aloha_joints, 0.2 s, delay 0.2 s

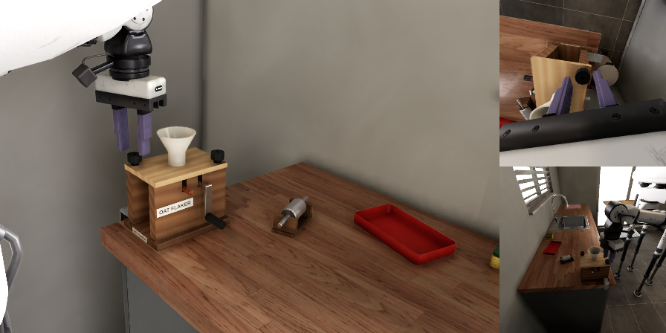R joints -58 102 79 81 79 102 163, 786 161 973, 0 -1 -100, 14 99 -1, 34. Torso joints 549. Base. Camera 102 -248 1261, 89 26 -38, 30 -95 5
[-1.017, 1.785, 1.383, 1.412, 1.375, 1.783, 2.849, 0.31, 0.549, 0.000, 0.000, 0.000]

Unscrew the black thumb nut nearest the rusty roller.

[-1.024, 1.764, 1.398, 1.431, 1.391, 1.763, 2.844, 0.31, 0.549, 0.000, 0.000, 0.000]
